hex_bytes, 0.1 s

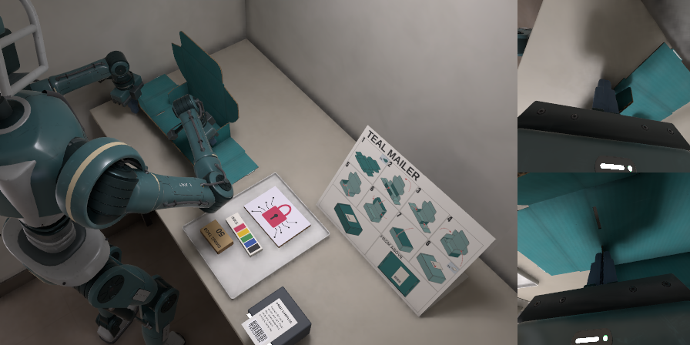R -171 1192 991, 25 95 20, -63 0 77, 2. L -448 1210 1149, 3 100 2, 46 -3 89, 0. Base. Camera 1234, -1 81 59, 100 2 0

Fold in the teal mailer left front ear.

800800800800800800FFF7718C181080B7F08B3FF3800800800
